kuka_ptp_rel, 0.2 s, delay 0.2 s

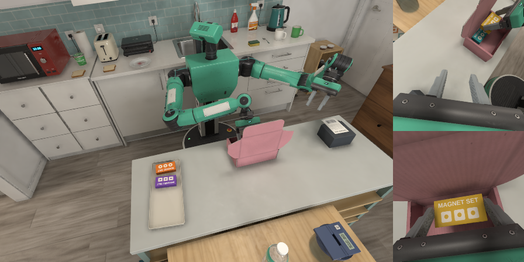R joints 87 14 -73 93 -131 95 71, 691 18 107, 63 0 -77, -1 -100 0, 97. L joints 79 48 -35 84 -85 101 -25, 658 334 233, 30 -54 -79, -87 -49 0, 44. Torso joints 461. Base. Camera 1289 -340 842, -72 11 -69, 23 97 -8

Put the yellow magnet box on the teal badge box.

R: PTP_REL {A1 -1.75, A2 0.05, A3 -1.26, A4 -0.14, A5 -1.65, A6 -1.56, A7 0.67}
R: GRIP(88.6)
L: PTP_REL {A1 -0.06, A2 0.05, A3 0.03, A4 0.01, A5 0.03, A6 -0.02, A7 -0.05}
